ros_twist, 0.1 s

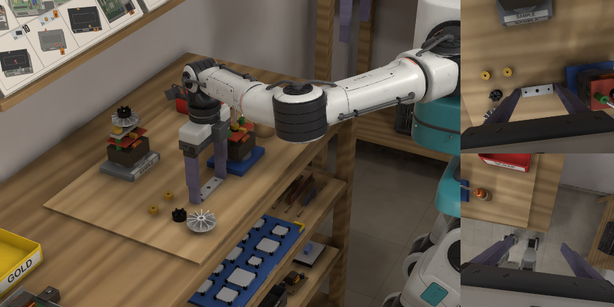R 355 -153 205, 0 0 -100, 0 -100 0, 128. L 485 363 22, 0 0 -100, -4 -100 0, 95. Base. Camera -198 1517 955, 40 -74 -54, -89 -46 -3

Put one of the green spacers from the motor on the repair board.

right_twist: {linear: {x: 0.000, y: 0.000, z: 0.000}, angular: {x: 0.00, y: 0.00, z: 0.00}}
right_gripper: {position: 0.128}
left_twist: {linear: {x: -0.001, y: 0.001, z: 0.121}, angular: {x: 0.00, y: 0.00, z: -0.31}}
left_gripper: {position: 0.055}
cmd_vel: {linear: {x: 0.000, y: 0.000}, angular: {z: 0.00}}
